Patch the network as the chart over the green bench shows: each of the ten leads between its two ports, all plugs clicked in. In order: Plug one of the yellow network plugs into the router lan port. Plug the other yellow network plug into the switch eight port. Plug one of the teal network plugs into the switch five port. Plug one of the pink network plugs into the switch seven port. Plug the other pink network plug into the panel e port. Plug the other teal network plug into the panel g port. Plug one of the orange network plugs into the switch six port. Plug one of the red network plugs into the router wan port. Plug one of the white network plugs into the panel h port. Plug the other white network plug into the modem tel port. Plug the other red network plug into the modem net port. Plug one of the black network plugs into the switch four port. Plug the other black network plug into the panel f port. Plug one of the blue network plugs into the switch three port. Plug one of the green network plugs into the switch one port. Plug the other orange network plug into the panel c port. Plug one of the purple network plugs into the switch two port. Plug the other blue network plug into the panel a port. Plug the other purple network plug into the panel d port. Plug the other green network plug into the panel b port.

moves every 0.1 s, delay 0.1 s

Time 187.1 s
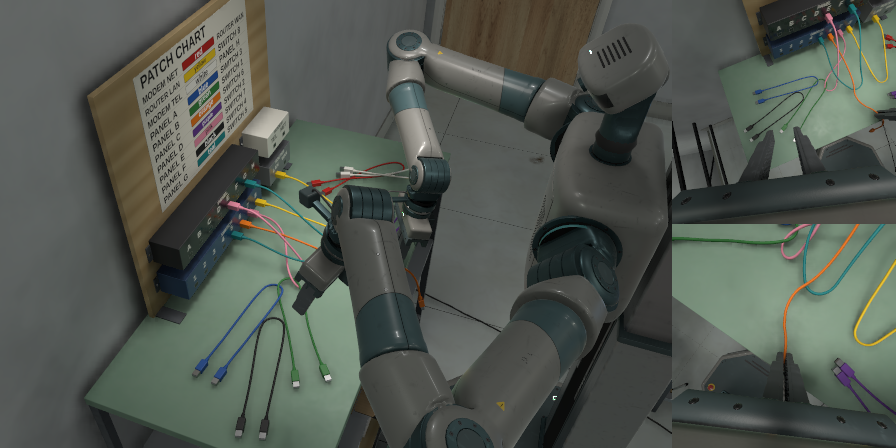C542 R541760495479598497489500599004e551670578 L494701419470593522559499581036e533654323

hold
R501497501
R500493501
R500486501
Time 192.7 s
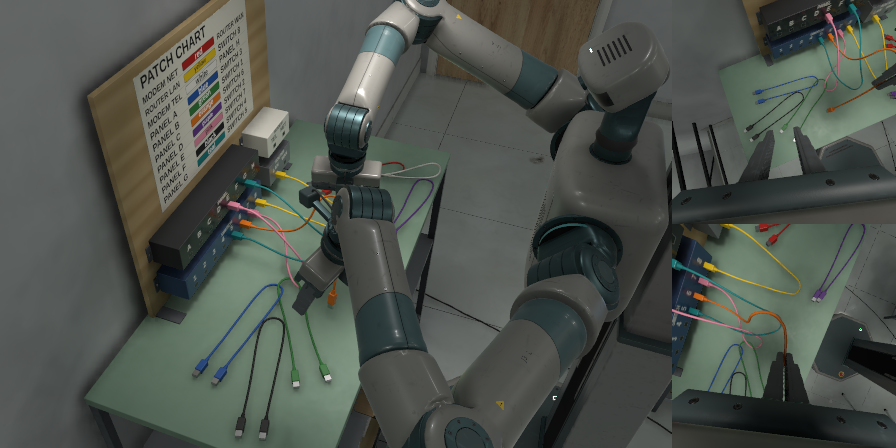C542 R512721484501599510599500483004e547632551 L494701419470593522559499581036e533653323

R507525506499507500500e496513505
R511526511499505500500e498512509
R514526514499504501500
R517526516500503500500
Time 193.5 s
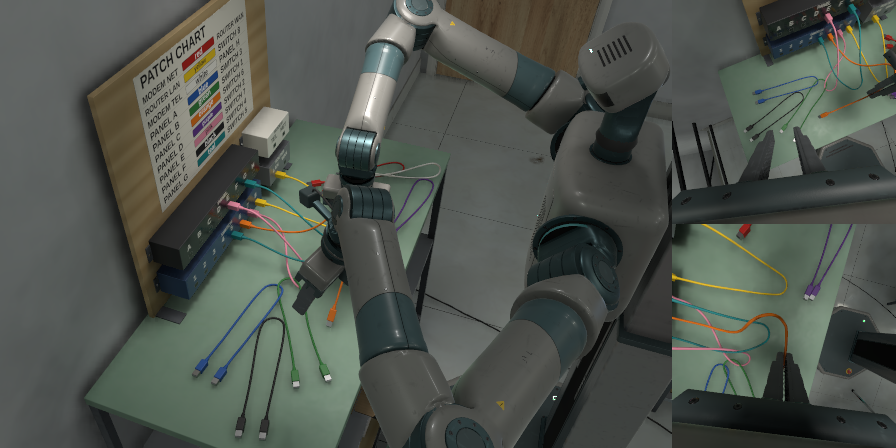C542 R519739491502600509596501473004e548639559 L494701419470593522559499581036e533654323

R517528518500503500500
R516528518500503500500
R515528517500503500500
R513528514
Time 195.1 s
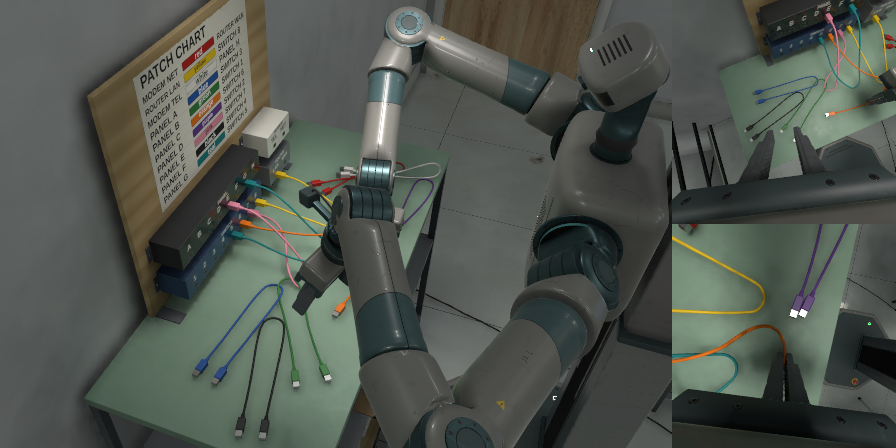C542 R529762502503600509595500468004e547651566 L494701419470593522559499581036e533653323

hold
hold
R501499500
hold
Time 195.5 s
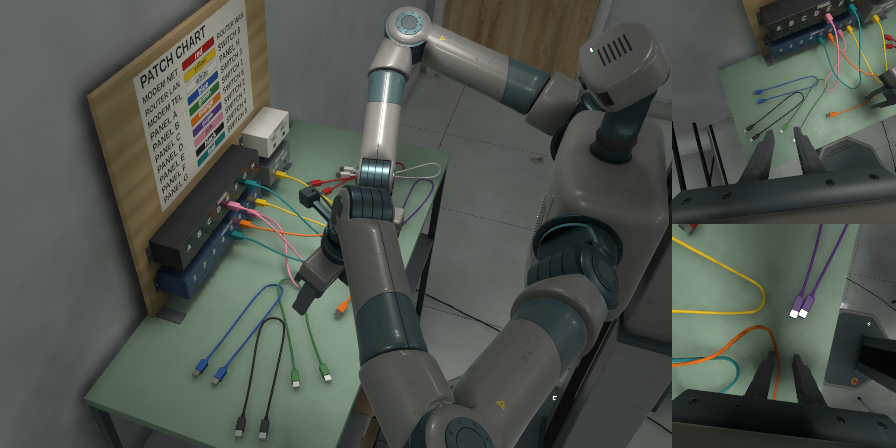C542 R529762502503600509595500468032e547651566 L494701419470593522559499581036e533653323

hold
R501499500500496500500
R501499501500489500500
R501499501500480500500
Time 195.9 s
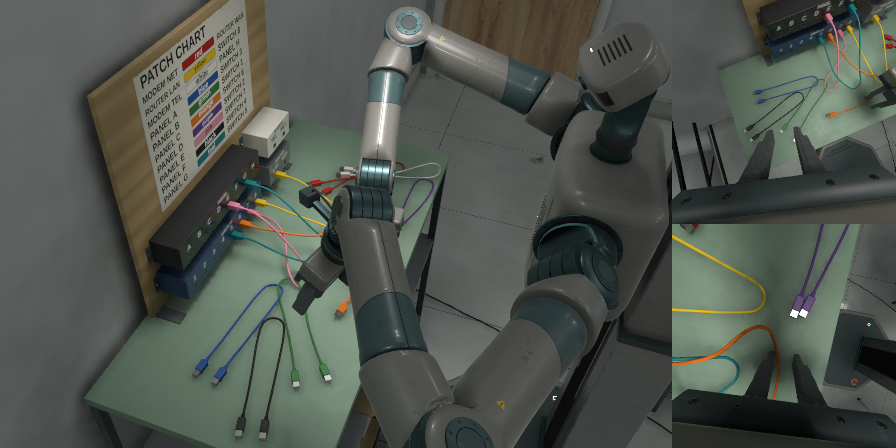C542 R529762502502600509596500472032e547651566 L494701419470593522559499581036e533653323

R501498501500471500500
R501498500500464500500
R501498500500461500500e501498501
R501497500500461500500
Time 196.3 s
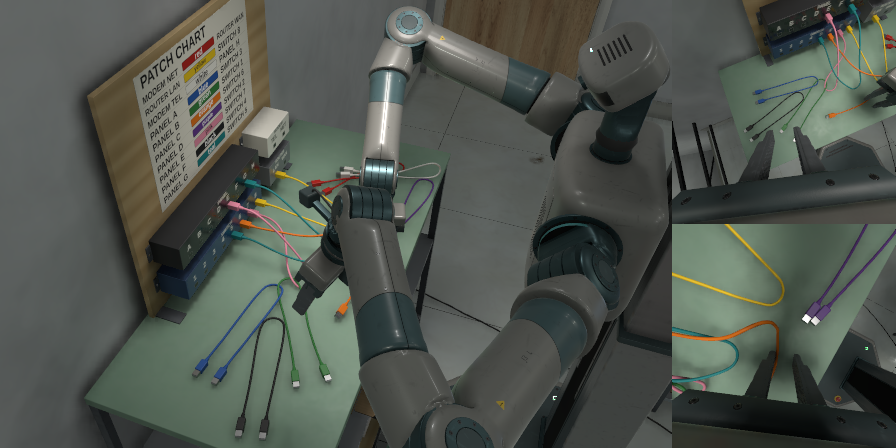C542 R529762502499600509600500508032e547651567 L494701419470593522559499581036e533654323

R501496500500463500500
R501491500499470500504
R501483500499481500500
R501477502500491500515e507483504
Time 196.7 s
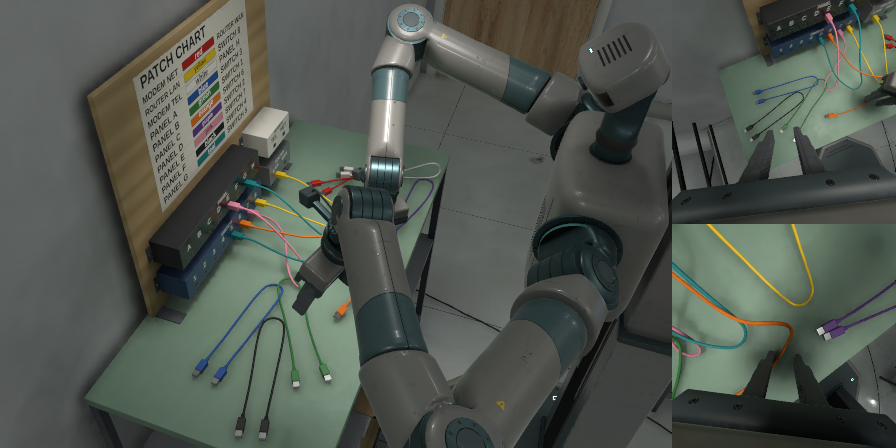C542 R529760502496600508591500542036e549649568 L494701419470593522559499581036e533654323

R500474504e508481504
R499476505500499500509e509481506
R499479505e508487506
R499484505
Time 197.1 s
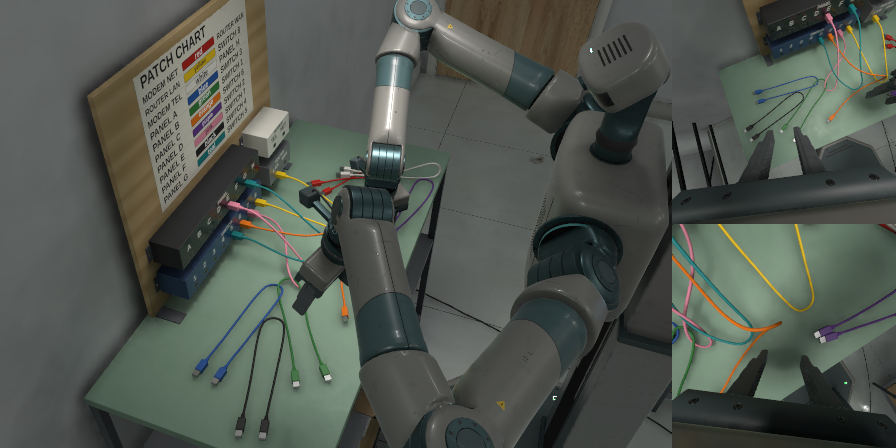C542 R528752503496600508590500544060e551643569 L494701419470593522559499581036e533654323

hold
hold
hold
hold
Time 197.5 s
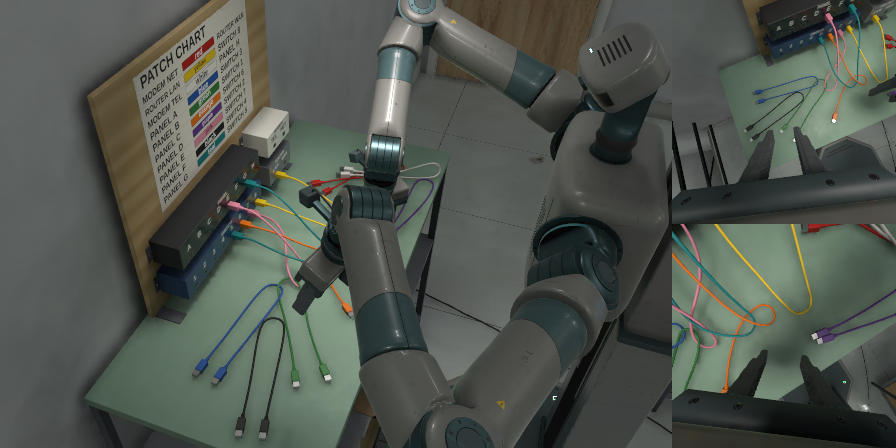C542 R528750504496600508590500544060e552642570 L494701419470593522559499581036e533654323

R501494501
R500488504501498501497
R497478511502492502500
R494468520503485502497
R489461533505477503500
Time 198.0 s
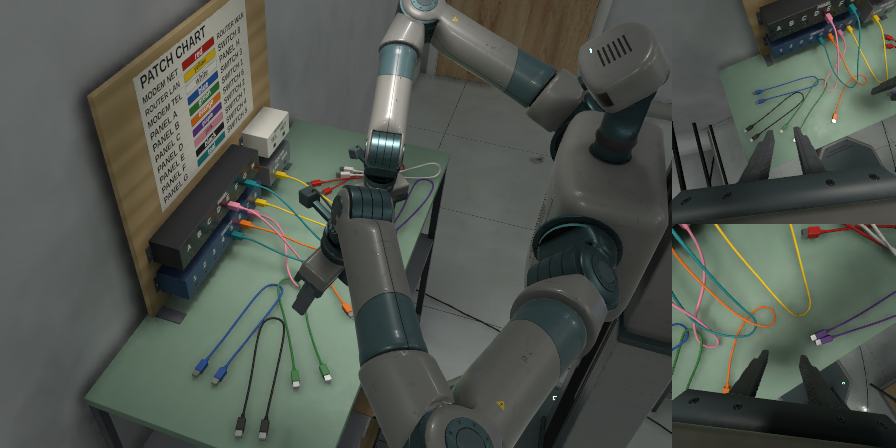C542 R527746506494599509587501548054e555639572 L494701419470593522559499581036e533654323

R485457544506471505497e534476532
R482461554506467506500e539481537
R480468560506465507496
R478479565506465508500
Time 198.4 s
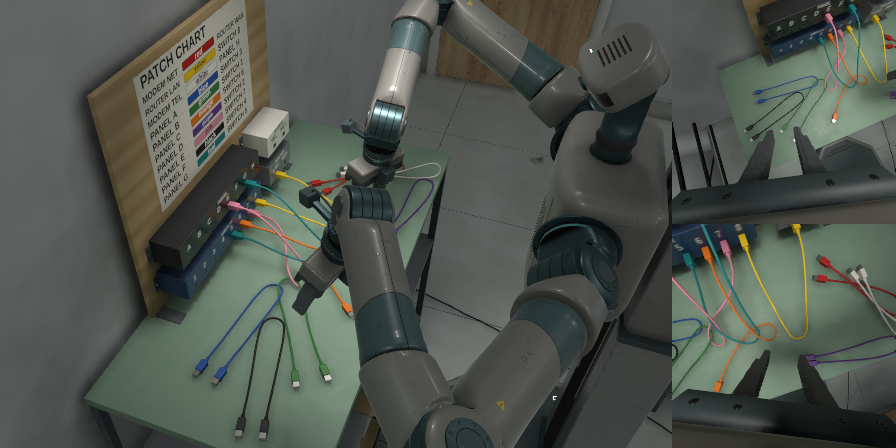C542 R522733520486598512568501574047e568632584 L494701419470593522559499581036e533654323

R477490567506464508496
R476501568505464509500e548521552
R477510569504464509497e549528550
R477516568503464510500e550535548
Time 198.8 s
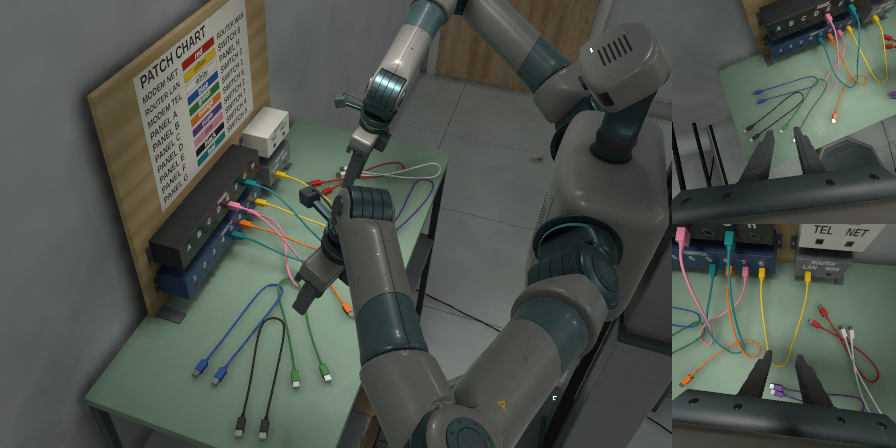C542 R515730541473596508533501594040e584637601 L494701419470593522559499581036e533654323

R477518568502465510497e550538544
R477520567501467510500e546538537
R477522564500470509500
R478525553500477507500
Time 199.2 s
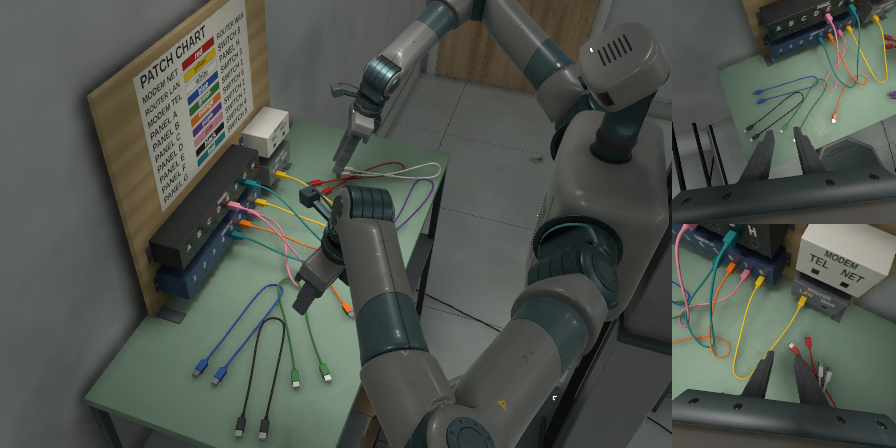C542 R507736563463593497495501600037e599649614 L494701419470593522559499581036e533654323

R479527540500484505500
R481529523501491503500
R484528510
R489523502
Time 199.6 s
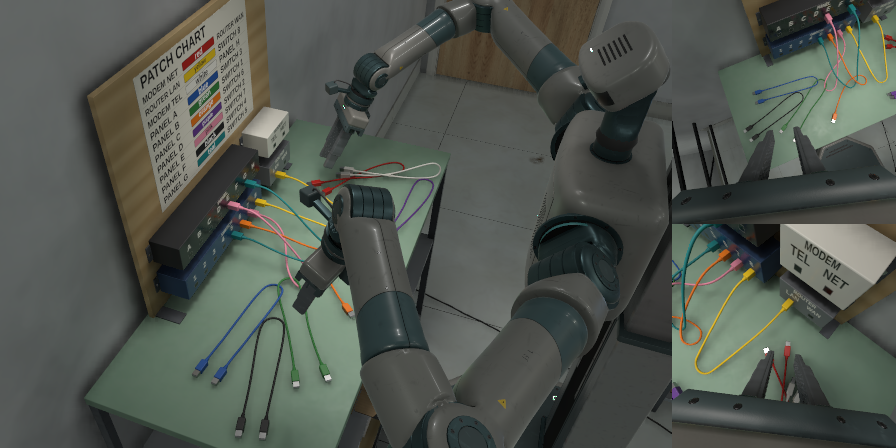C542 R501746575460591490477501597037e600657616 L494701419470593522558499581036e533654323

R493516499
R497509499500500501500
hold
R500501500
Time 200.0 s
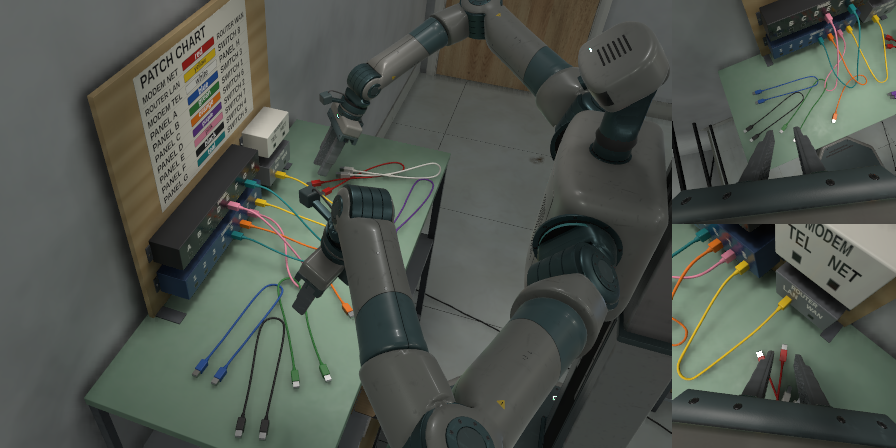C542 R498751575459591490477500597037e598660616 L494701419470593522559499581036e533654323

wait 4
R501499499
hold
hold
hold
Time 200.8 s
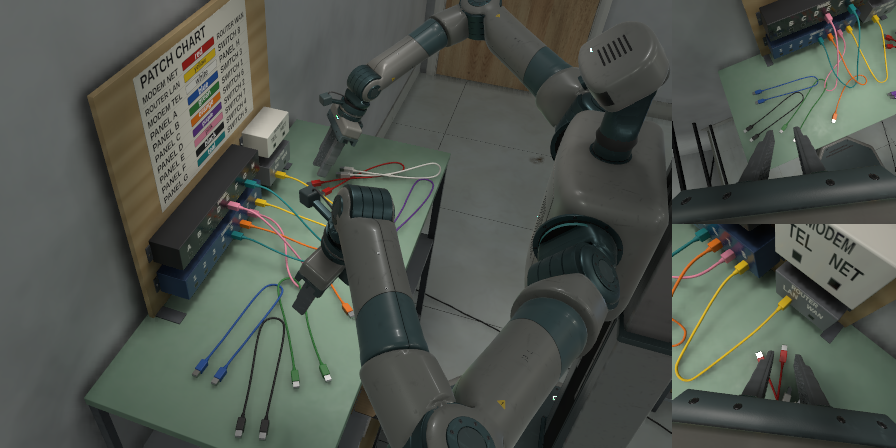C542 R498751575459591490477500597037e598660616 L494701419470593522559499581036e533654323

R502503500500500500497
R502508500500500500494e495502498
R502516500
R501521499
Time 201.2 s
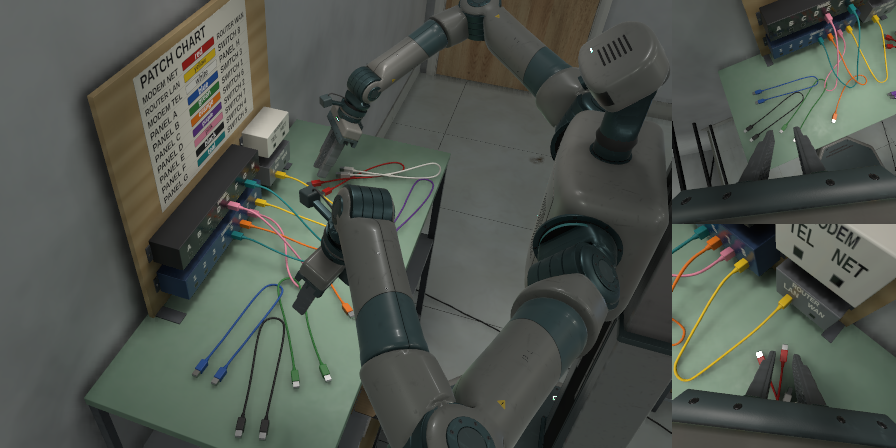C542 R498753575459591490477500597031e597660615 L494701419470593522559499581036e533654323

R498523499
R496521498
R496516498
R497510499
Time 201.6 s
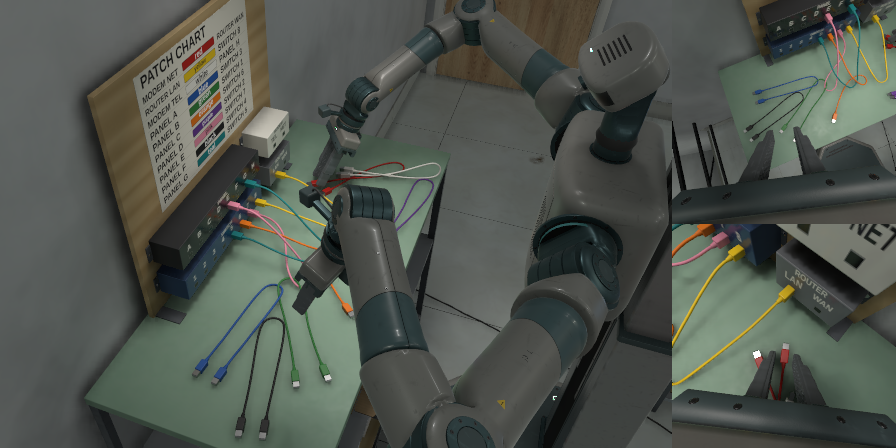C542 R497761575459591490477501597031e595664615 L494701419470593522559499581036e533654323

R499505500501501500500
R500501500
hold
hold
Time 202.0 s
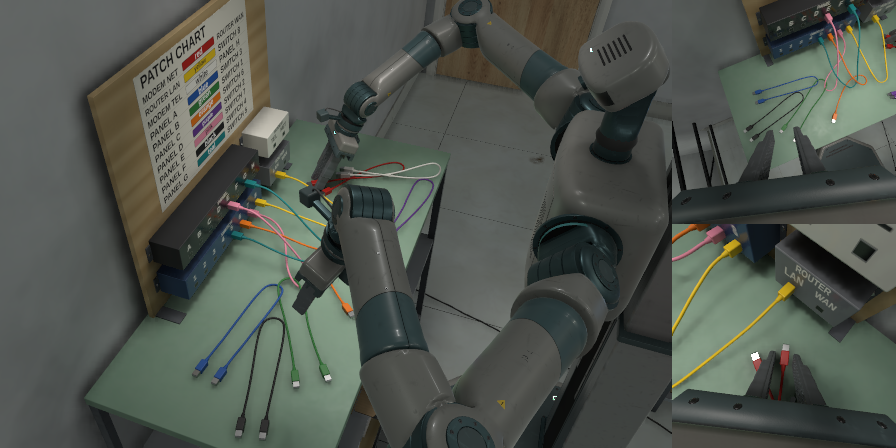C542 R496762575459591491477500597031e594664614 L494701419470593522559499581036e533654323

hold
R501499500500500500469
hold
hold
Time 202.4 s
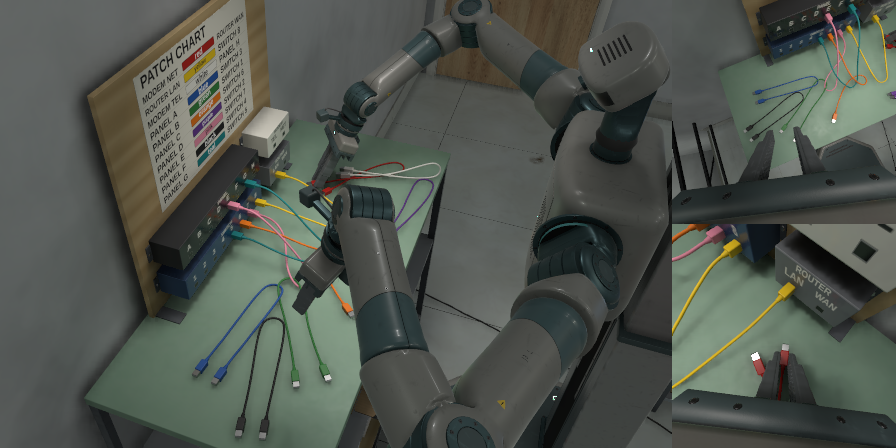C542 R496762575459591491477500597014e594664614 L494701419470593522559499581036e533654323

hold
hold
hold
R503495500
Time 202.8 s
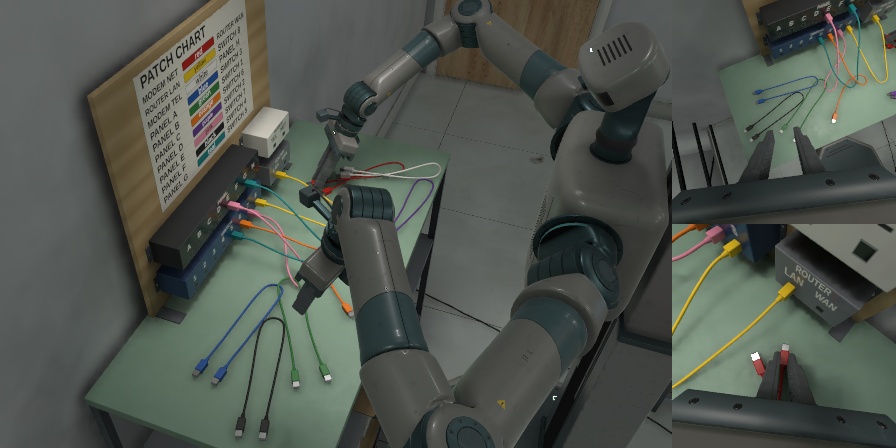C542 R496762575459591491477500597014e594664614 L494701419470593522559499581036e533654323

R505490501
R509481502
R513472503
R516465504e519483506
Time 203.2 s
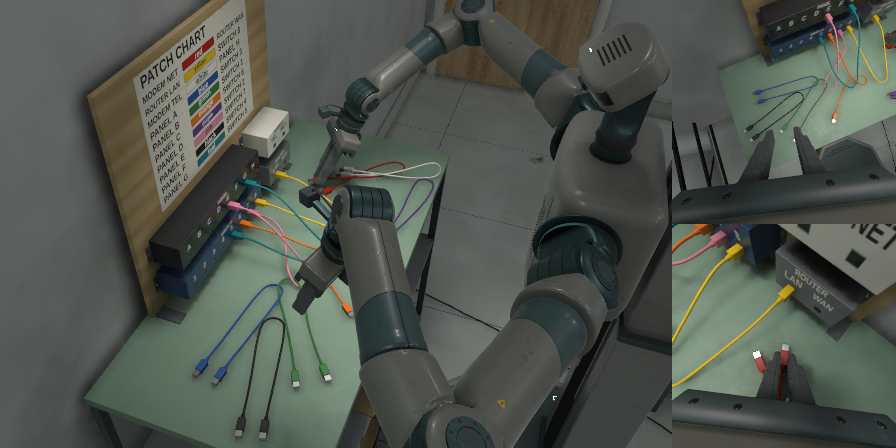C542 R498757575459591491478500597014e597662615 L494701419470593522559499581036e533654323

R518462504e521481506
R516463503500503500500e518481504
R512467500500509500500e511482501
R504474497500519499500e496484495
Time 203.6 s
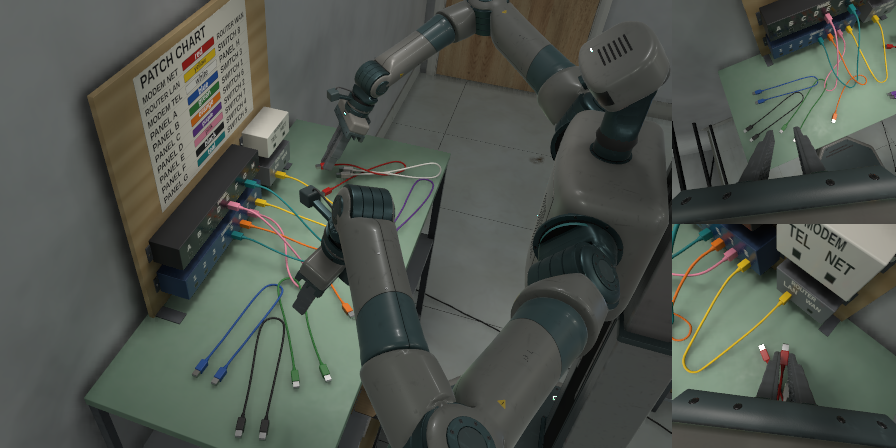C542 R503746576458591492481500598014e603656617 L494701419470593522559499581036e533654323

R496482493500529499500e479483487
R488489490500536498500
R481493490500538499500
R475499494500531499500
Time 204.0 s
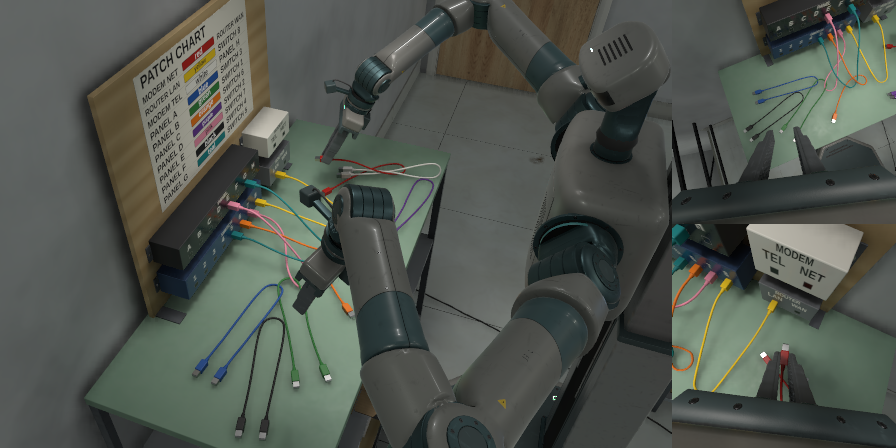C542 R500741574460591506516500599014e595651612 L494701419470593522558500581036e533654323

R471504499500523500500
R469509505
R469512508
R473514509
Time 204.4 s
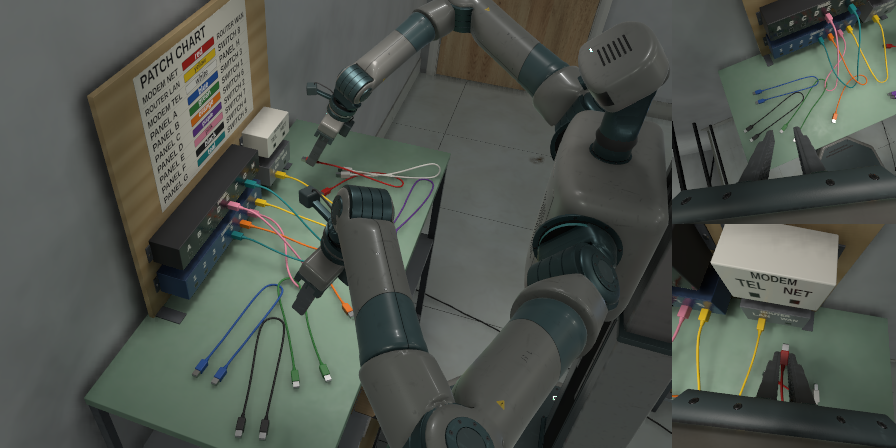C542 R490744574463592514535500594014e584652607 L494701419470593522559499581036e533654323

R478514508
R486511506e487508493
R491507504e492503495
R496504502e494502496
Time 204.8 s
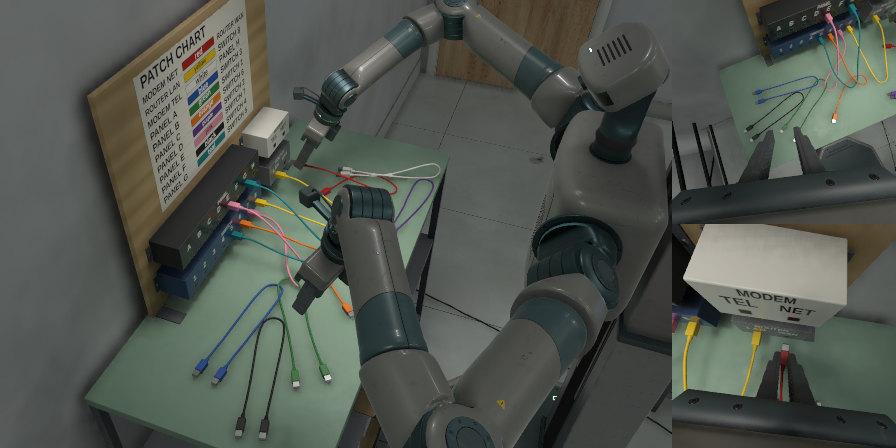C542 R484748577462592514535500594014e580655605 L494701419470593522559499581036e533654323

hold
hold
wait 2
R499499501
R496499502
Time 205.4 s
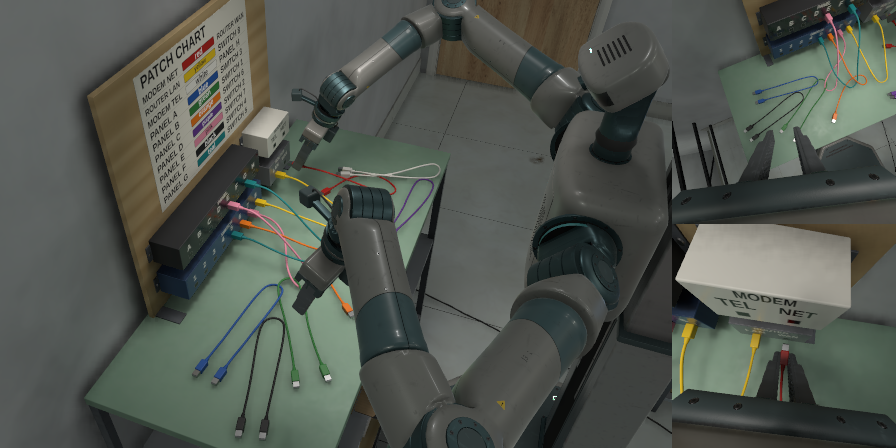C542 R484748577462591514535500594014e579655604 L494701419470593522559499581036e533654323

R493499503
R492499503
R493499503
R494499503
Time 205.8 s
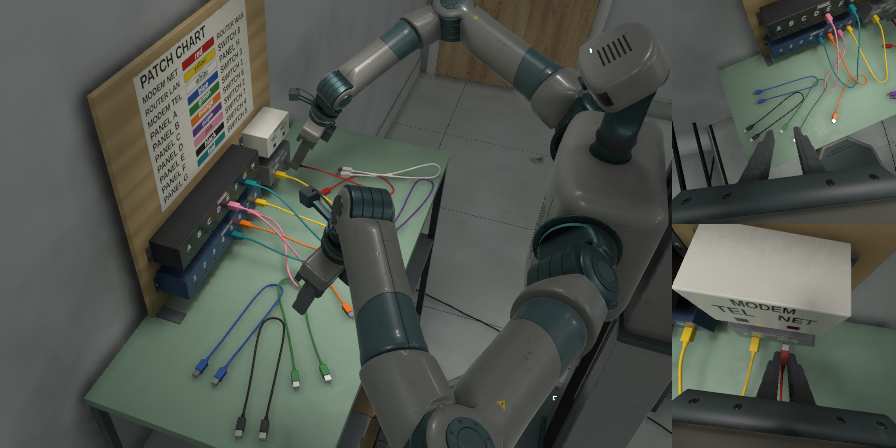C542 R481748578462592514535500594014e578655603 L494701419470593522559499581036e533654323

hold
R497499501
hold
hold
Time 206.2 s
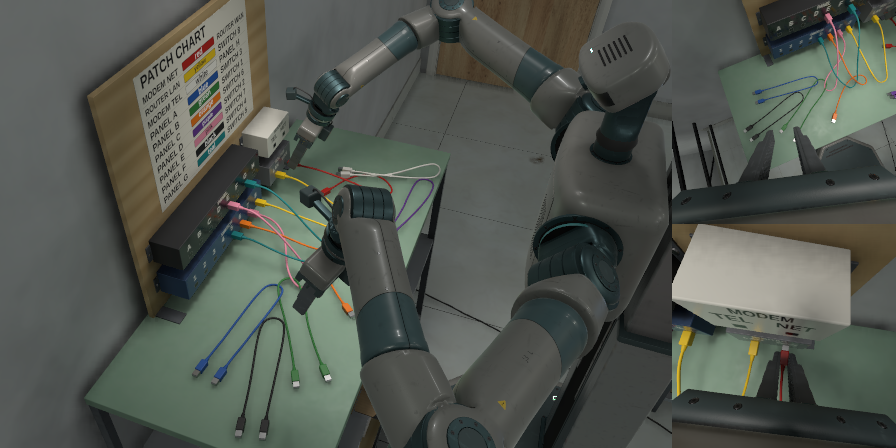C542 R480748578463592514535500594014e577656603 L494701419470593522559499581036e533654323

hold
R497499501
R495499502
R493499503
R492499503
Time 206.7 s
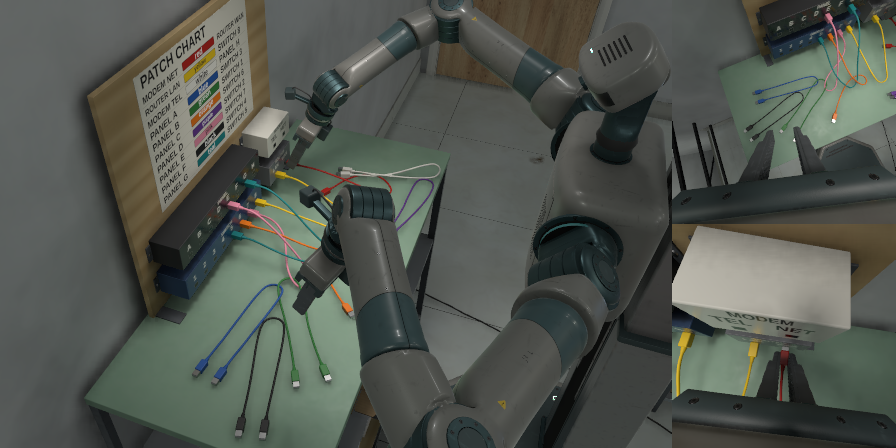C542 R480748578463592514535500594014e577656603 L494701419470593522559499581036e533654323

R490499504
R489499504
hold
hold
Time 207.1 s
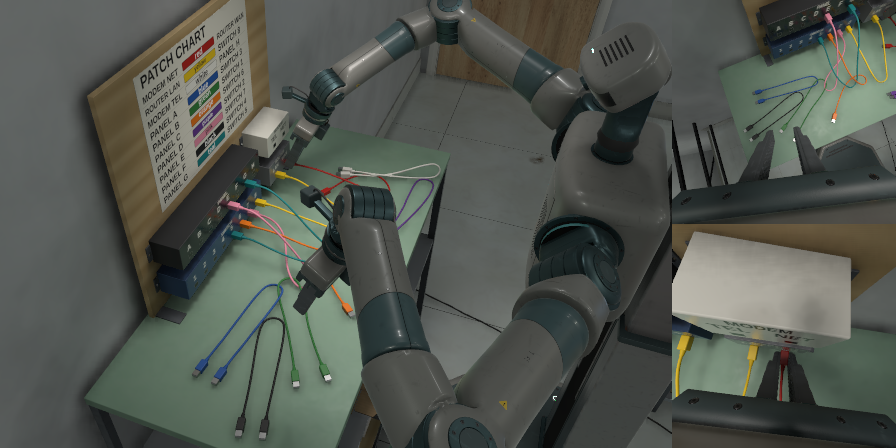C542 R478748579464592514535500594014e576656602 L494701419470593522559499581036e533654323

hold
hold
R497499502
R500499501
R501499500
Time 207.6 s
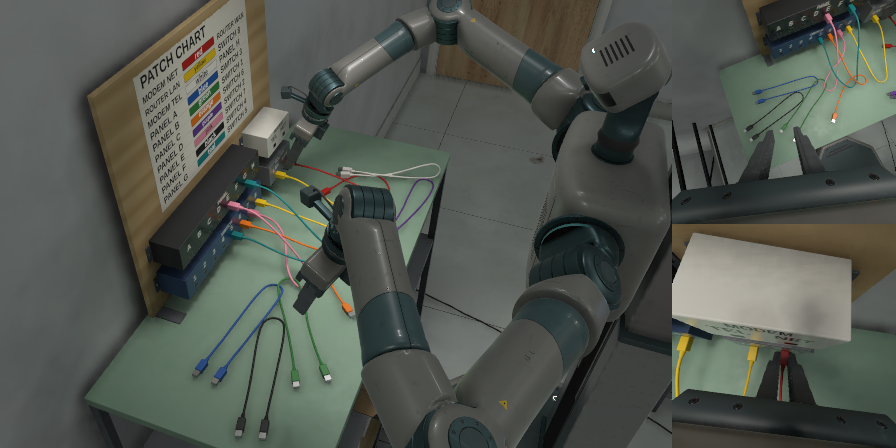C542 R478748579464592514535500594014e576656602 L494701419470593522559499581036e533654323

R502499500500500502510
R501499500500500501509
hold
hold
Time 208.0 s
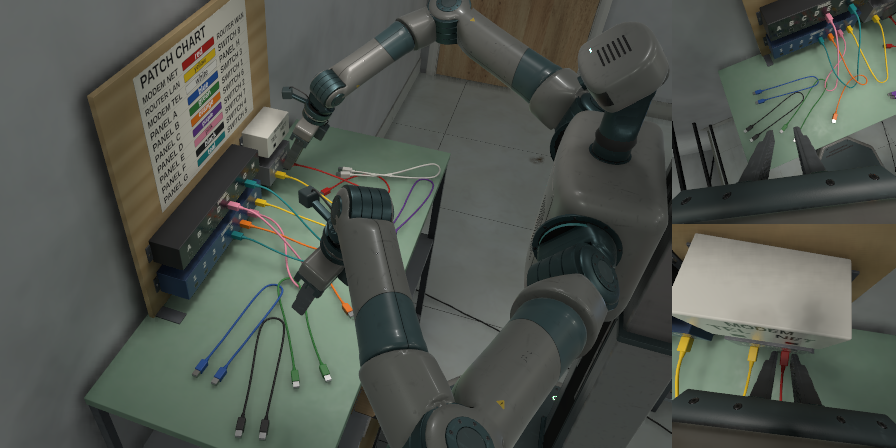C542 R478749579462592514535500594023e576656602 L494702419471593522558499581036e533654323

R502498500
R504494499
R506489498
R507484498
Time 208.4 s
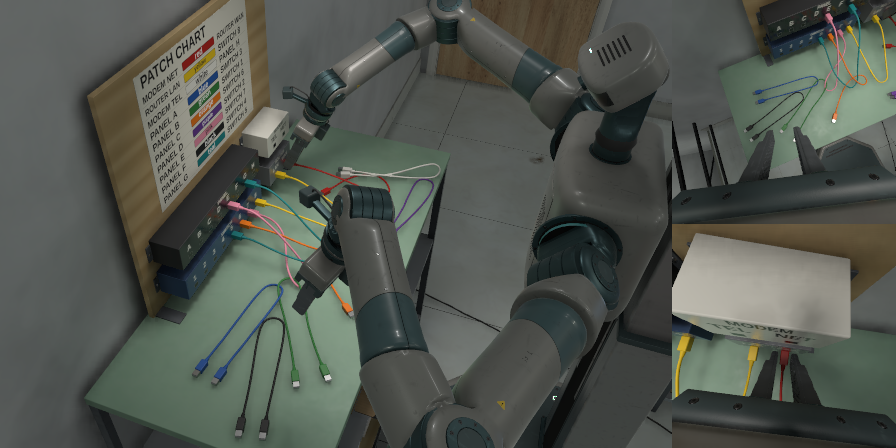C542 R479748579462592514535500594023e577655603 L494701419470593522558499581036e533654323

R508483498
R506488498
R504493499
hold
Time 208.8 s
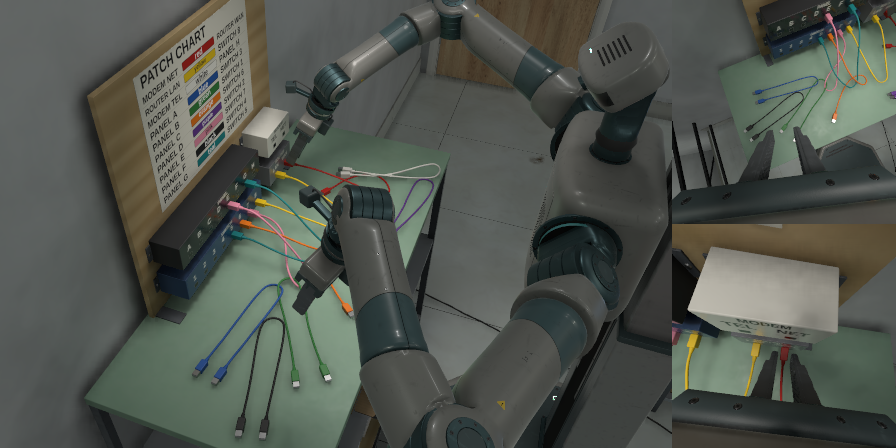C542 R481743578462591514535500594023e579653603 L494701419470593522559499581036e533654323

hold
hold
R505495501
R511492502500500500504
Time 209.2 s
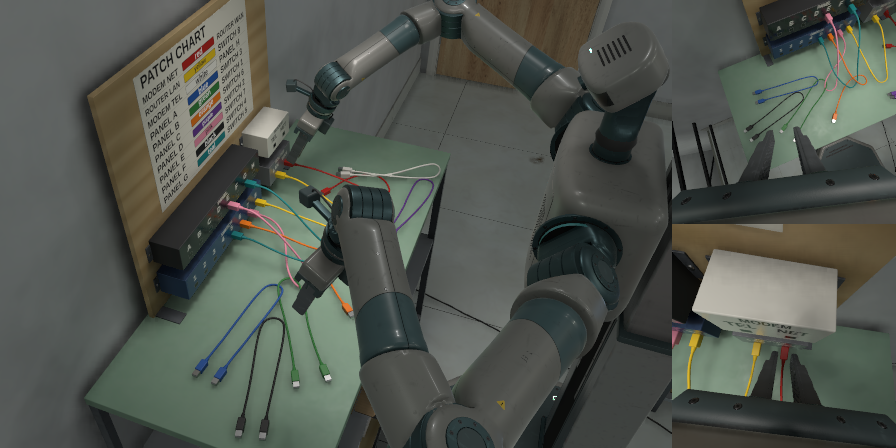C542 R481743578462592514535500594023e579653603 L494701419470593522559499581036e533654323

R526490505500499501500
R541491509500498501505e534491520
R558495515500497501500
R569499519500496501503
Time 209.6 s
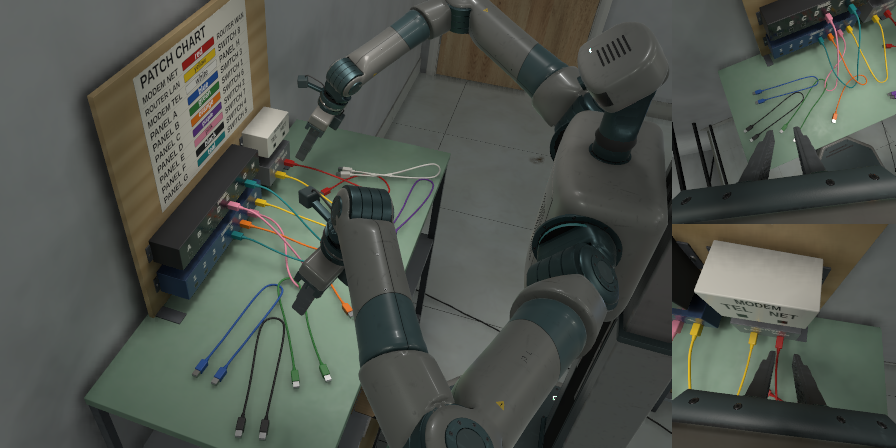C542 R491740580461591514534500594031e589650609 L494701419471593522559499581036e533654323

R573507521500496500500
R570514520500496500500
R555521517
R538526514500498500500
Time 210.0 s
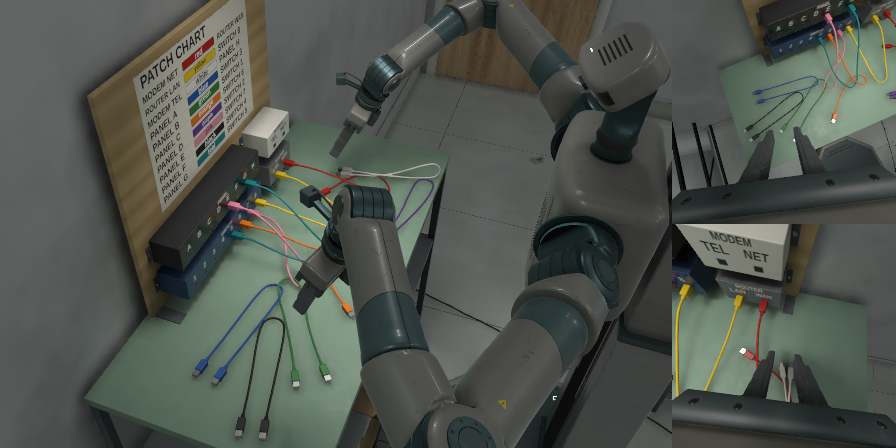C542 R513744586460591513530500595034e610654619 L494701419470593522559499581036e533654323

R520525509
R508519505
R502511502
hold
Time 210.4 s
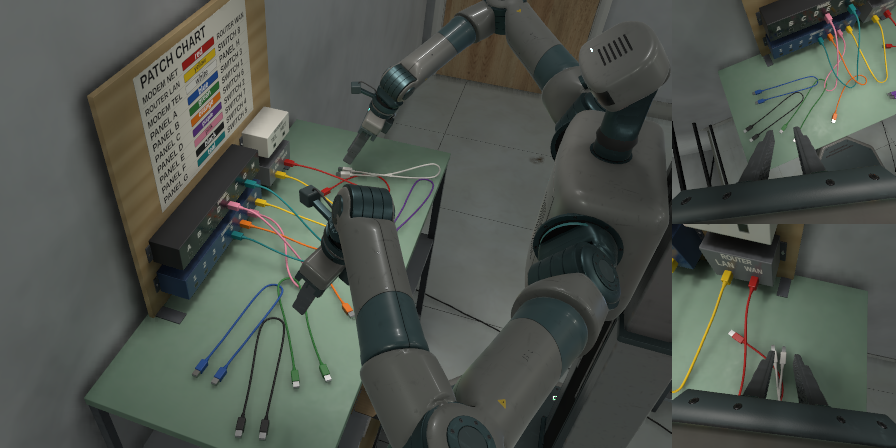C542 R518751589460591512529500596034e614659621 L494701419470593522558499581036e533654323

R500501500
hold
hold
R496503501501499503495
R492506502502498506482
